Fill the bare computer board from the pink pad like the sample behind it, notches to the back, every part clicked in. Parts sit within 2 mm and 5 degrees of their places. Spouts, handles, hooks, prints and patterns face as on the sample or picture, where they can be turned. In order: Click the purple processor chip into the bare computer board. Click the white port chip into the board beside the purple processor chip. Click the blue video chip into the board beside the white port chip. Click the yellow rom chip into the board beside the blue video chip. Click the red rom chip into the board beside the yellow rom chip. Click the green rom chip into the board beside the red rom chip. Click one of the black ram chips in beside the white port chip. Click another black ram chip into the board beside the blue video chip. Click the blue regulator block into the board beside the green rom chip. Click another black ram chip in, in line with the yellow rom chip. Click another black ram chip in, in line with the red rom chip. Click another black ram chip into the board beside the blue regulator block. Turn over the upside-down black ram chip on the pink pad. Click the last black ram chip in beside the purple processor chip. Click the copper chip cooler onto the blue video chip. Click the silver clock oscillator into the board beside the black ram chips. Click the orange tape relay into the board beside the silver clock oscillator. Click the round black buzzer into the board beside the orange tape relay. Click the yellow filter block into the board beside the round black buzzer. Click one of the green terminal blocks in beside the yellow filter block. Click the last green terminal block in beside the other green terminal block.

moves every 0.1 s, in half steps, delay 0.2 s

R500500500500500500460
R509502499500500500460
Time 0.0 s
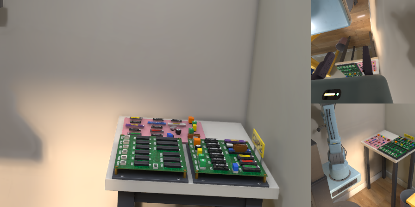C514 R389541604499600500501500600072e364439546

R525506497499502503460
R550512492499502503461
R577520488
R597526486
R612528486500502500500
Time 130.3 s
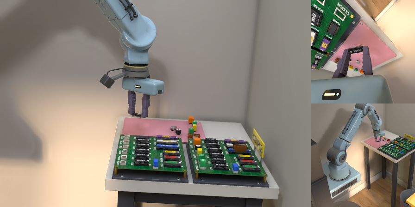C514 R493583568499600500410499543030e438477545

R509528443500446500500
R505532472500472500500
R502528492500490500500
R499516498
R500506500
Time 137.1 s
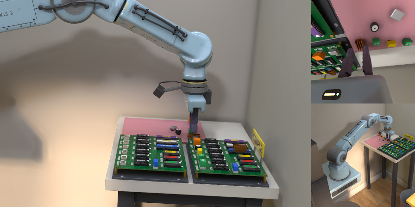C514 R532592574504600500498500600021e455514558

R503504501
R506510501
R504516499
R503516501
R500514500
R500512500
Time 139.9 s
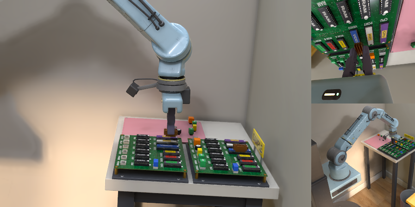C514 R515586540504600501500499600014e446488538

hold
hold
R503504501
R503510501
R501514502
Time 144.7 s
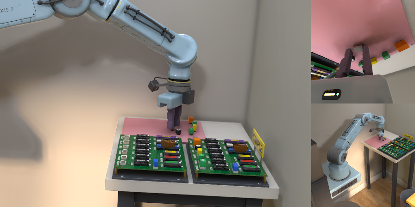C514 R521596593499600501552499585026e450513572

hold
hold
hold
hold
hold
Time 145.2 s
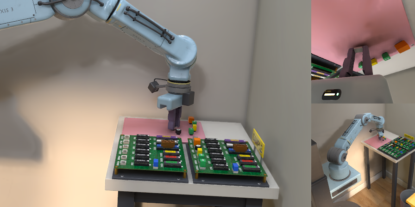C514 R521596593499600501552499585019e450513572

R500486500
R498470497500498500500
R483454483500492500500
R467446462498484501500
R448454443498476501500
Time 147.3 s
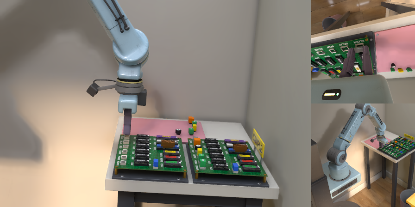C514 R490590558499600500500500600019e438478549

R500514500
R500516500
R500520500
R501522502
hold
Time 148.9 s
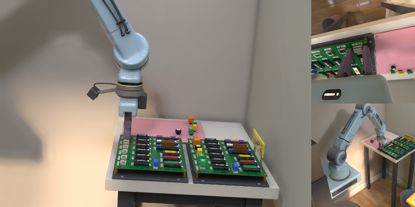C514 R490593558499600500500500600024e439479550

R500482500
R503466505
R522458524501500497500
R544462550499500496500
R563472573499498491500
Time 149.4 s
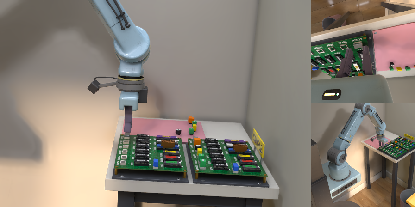C514 R493585562500600501500499600024e437476550

R573484588500498486500
R579494593500498483500
R579500593500498483500
R581504595500498483500
R579506593500498483500
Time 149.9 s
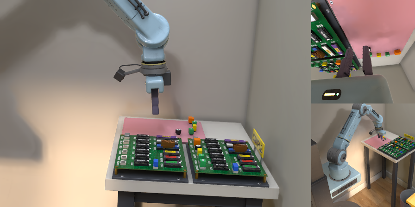C514 R511582584512599501498500600024e440486564

R578510592500496483500
R575516587500496483500
R561524567503498486500
R547530553502500489500
R527530528
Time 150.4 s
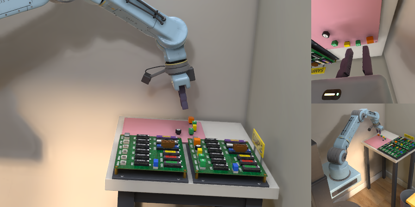C514 R531587609527596502496499600024e446509577

R510528510
R503516498
hold
R500500500
hold
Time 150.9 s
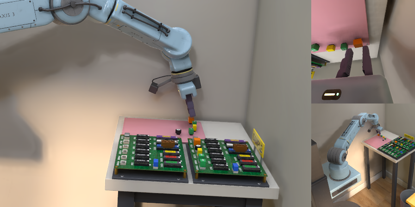C514 R534591611528596502496499600024e448518580

R500504500
R500512500
R500522500500498500500
R500522500
R500516500
hold
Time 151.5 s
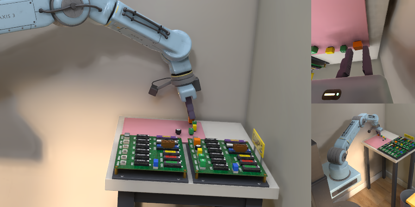C514 R534594611528596502495499600024e448520580

R500502500500500500476
hold
hold
hold
hold
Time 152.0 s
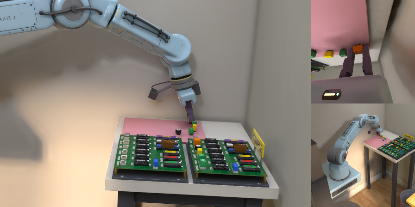C514 R534596611528596502495499600019e448520580

hold
R500486500
R498470497
R484458477
R469454456
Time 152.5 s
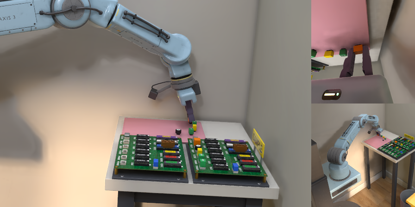C514 R534594611529596502495499600018e448518579

R454460437500502500500
R445476428
R440484417500502500500
R435486406
R430490403499504503500
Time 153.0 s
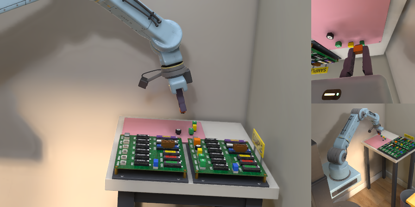C514 R523584596529596502496499600018e441492571

R431494404
R431500404498502501500
R431502404500502500500
R431504407
R436506411500502500500
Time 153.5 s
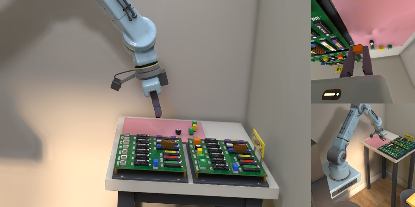C514 R503583567529596501499499600018e434474556

R446512426498502501500
R458520444
R474526462
R490526485
R498522497500502500500
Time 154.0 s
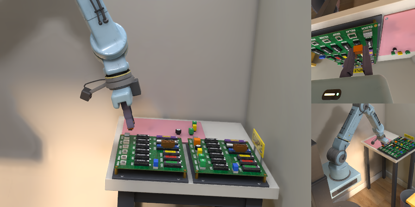C514 R491586549529596500500500600018e431470544

hold
hold
hold
R501506502
R503510501
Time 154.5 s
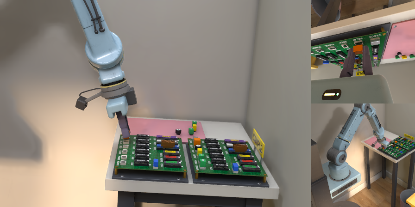C514 R490590548529596500501500600018e433471545

R503514501
R502514499
R503518501
R503526501
R503528501
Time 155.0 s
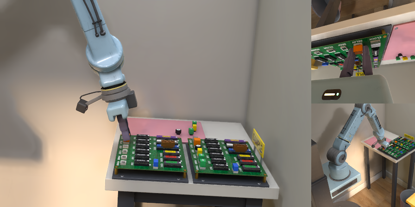C514 R490591548529596500501500600018e434473545

hold
R503528501
hold
R503526501
R500516500
R498506501
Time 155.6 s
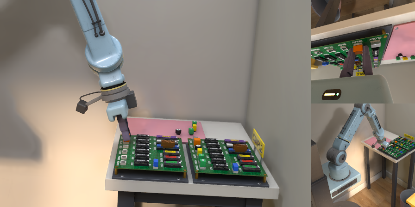C514 R490592548530595499501500600018e434473546

R498502501
R498502501501500502510
R500502500501500502504
hold
hold
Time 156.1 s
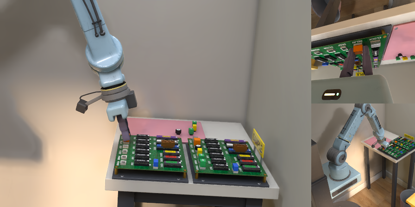C514 R490592548529596500501500600023e434473545

hold
hold
R500484500
R501472502
R499476503
R500488500499500503500
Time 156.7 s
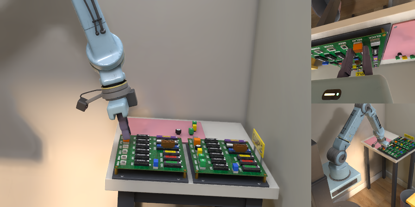C514 R490588548529596500501499600022e432471544

R498496490500500517500
R497502482500500532477
R498506487502498538500
R499504496501498536500
R499504498500500524500
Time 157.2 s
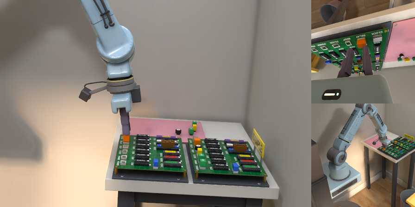C514 R490587546510600501500499600014e435473540

hold
hold
R501502502
hold
R500500500
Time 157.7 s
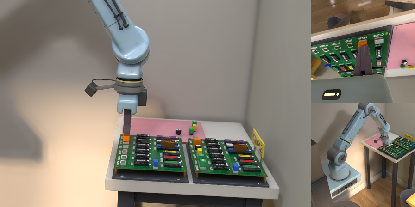C514 R490588546499600500500500600000e437475540

hold
R500508500
R500516500
R500520500
R500524500
R500534500
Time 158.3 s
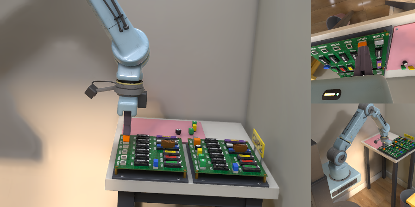C514 R490589546500600500500500600000e438476540

R500542500
hold
R499542498
hold
hold
R499522498
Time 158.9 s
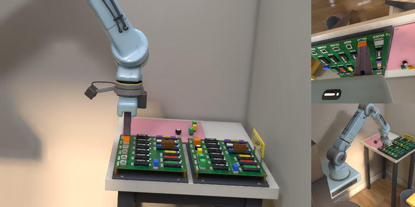C514 R490589546500600501500499600000e438477540

R499502498499500503510
R499486498
R502472503500500500515
R523468526
R545476551500502500503
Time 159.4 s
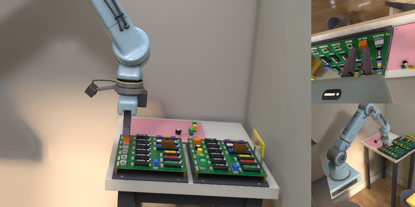C514 R490585547499600500500500600018e436475540

R562488569500502500500
R575494580
R577502583500502500500
R575508584500504500500
R572512579
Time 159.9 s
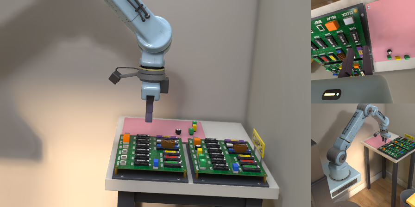C514 R507583565498600500502500600021e442484551

R565518569502502499500
R552526554
R537532540499502498500
R520532522
R506526508
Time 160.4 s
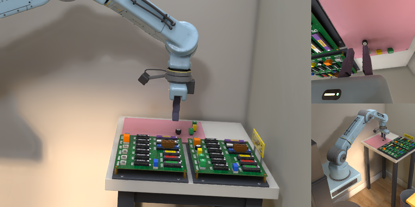C514 R522588582499600500504500600021e451505561

R502514499502500499500
hold
hold
hold
R500512500
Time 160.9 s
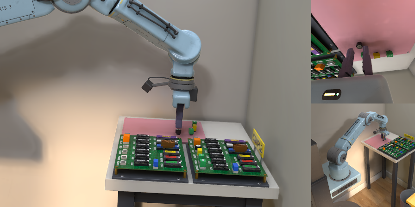C514 R523592583499600501504499600021e452508562

R502522499
R502520499
R500512500
R500508500
R500504500500500500479
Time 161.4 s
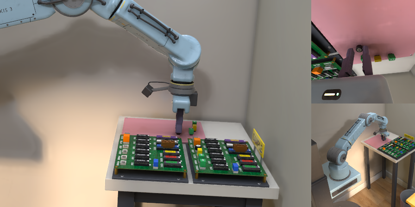C514 R523596583499600501504499600021e452510562

hold
hold
hold
hold
hold
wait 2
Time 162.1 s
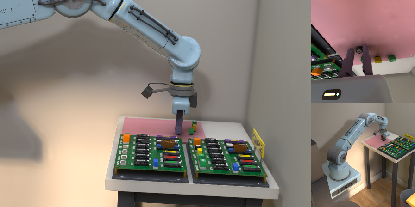C514 R523596583499600501504499600015e452511562

hold
hold
R500484500
R497466495
R479452473
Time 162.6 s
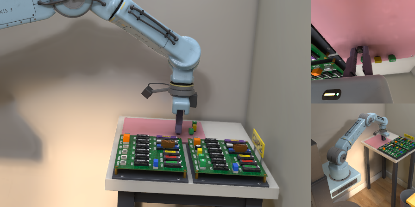C514 R523596583499600501504499600014e452510562

R459448448
R440458425500498500500
R430474410
R425486403501498502500
R423492403
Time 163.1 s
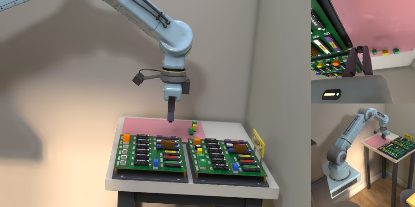C514 R513584570500600501503499600014e445488552

R425500406498496501500
R430506413498496501500
R443516428
R459524448
R478528472
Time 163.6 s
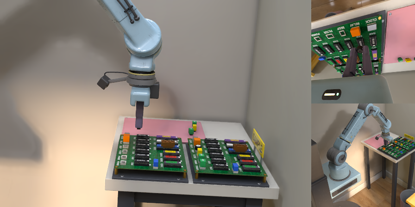C514 R492585543499600501501499600014e437475538

R493526490
R500518500
hold
hold
R503504498
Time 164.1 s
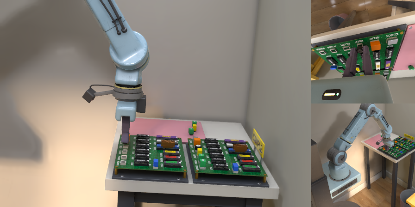C514 R489590539499600501501499600014e438476536

R504510499
R503514501
R500516500
R500520500
R500528500
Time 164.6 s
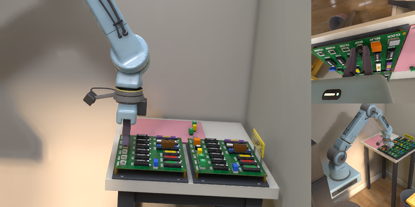C514 R490592539499600500501500600014e439478536

R500530500
hold
hold
hold
R500512500
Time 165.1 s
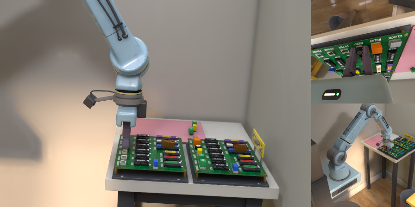C514 R490593539500600500501500600014e440479536

R500504500
R500502500
R500502500500498500510
R500502500500498500505
hold
hold
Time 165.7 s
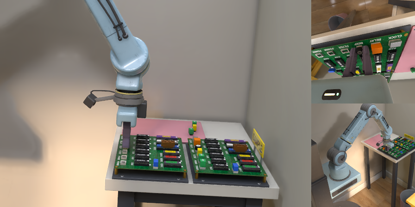C514 R490593539499600500500500600019e440479536

hold
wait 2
R500486500
R498474501
R498476501
R500488500500500500481
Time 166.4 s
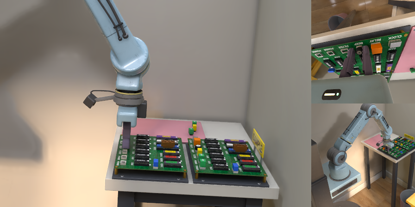C514 R490591539499600500500500600019e438477536

R502496492
R500500486
R500502490
R501502497
R500502500
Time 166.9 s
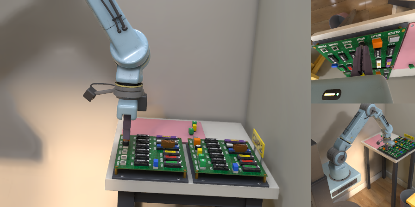C514 R490589537499600500500500600000e437476534

hold
hold
hold
R500508500
R500514500
R500520500
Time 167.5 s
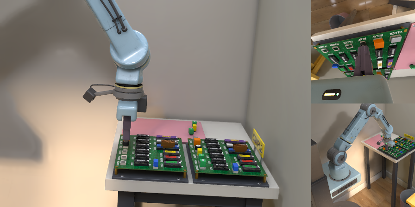C514 R490590537499600500500500600000e438476534

R500524500
R500532500
R500540500
R500542500
hold
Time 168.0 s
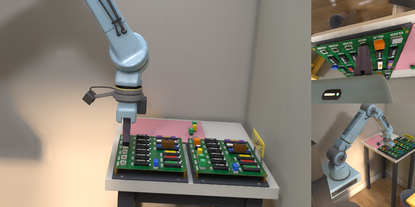C514 R490590537500600500500500600000e439477534

hold
R500520500
R500502500501500502510
R501484502
R505468507500500500514
R527464532499500498500
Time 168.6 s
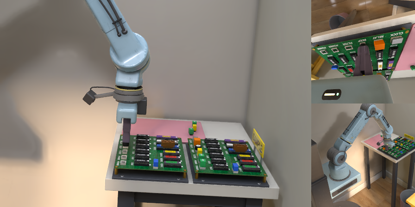C514 R490589537499600501500499600016e438476534

R552472561499502496505
R568484584500502493500
R574490590500502490500
R578496594499502488500
R580498598499502488500
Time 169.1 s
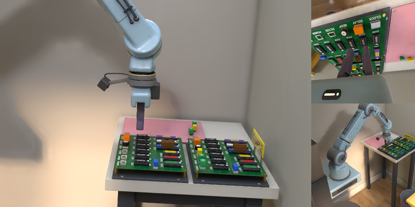C514 R501583552503600501501499600022e440479545

R580502598499502488500
R581508595499502488500
R577512593499502488500
R571516585500502490500
R561522570502502492500
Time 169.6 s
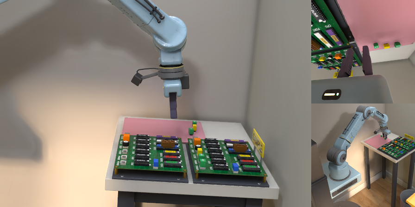C514 R523583578513599500503500600022e447497562

R547528553500500493500
R528530529501500494500
R510530510
R502516499
hold
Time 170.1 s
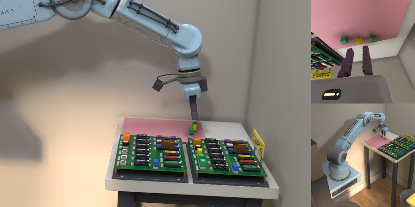C514 R534591593519598500504499600022e452515569

R499500498
hold
R502502499
R502512499
R503522498
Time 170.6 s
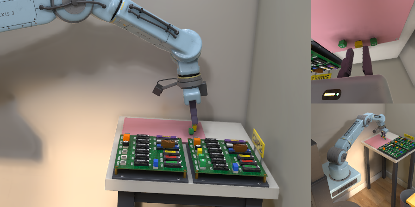C514 R534591593519598500504499600022e452515568

R502522499
R500516500
hold
R500502500500500500477
hold
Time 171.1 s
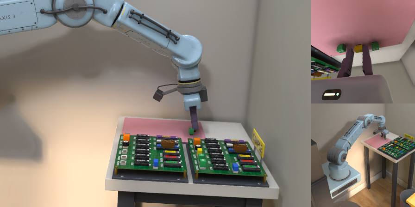C514 R535596593519598500504499600022e452518569

hold
hold
hold
hold
R500486500
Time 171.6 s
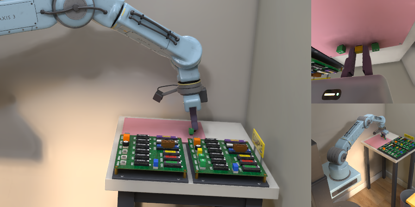C514 R535596593519598500504499600016e452518568

R497468495
R483456475
R465456454
R450464435500498500500
R441474426
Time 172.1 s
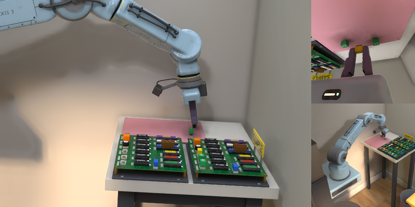C514 R532589589519598500504499600016e450505565

R435482414
R431486407498498501500
R428492404
R428496407
R428500407501498502500
